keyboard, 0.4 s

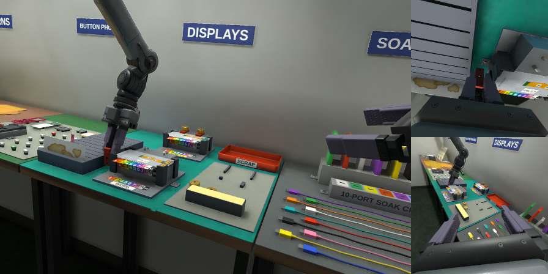R 241 66 390, -45 26 85, 76 -38 52, 94. L -252 256 733, -15 92 -37, 92 0 -38, 20. Base. Camera 316, 3 25 97, 99 -10 0

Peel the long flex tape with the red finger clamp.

L> f12 w2 j1 x20
